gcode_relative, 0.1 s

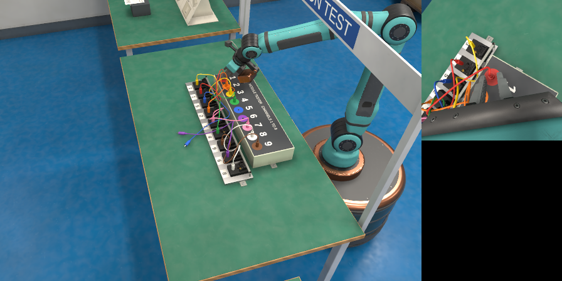R 621 -231 898, 41 -34 -85, -64 -77 0, 24. Base. Camera 925 1175 1962, -11 -68 -72, -99 17 0

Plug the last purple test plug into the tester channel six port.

G91 G1 X-1.6 Y1.1 Z3.4
